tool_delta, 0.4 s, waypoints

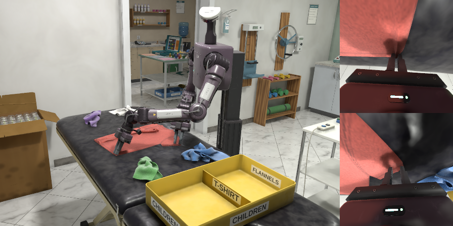R 56 722 1667, -18 90 -40, 91 0 -42, 21. L -281 721 1522, -40 88 -26, 55 0 -83, 7. Base. Camera 1576, 0 31 95, 100 -2 0

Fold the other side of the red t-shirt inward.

R502493503501501500485 L502494503500500500495 B500500500
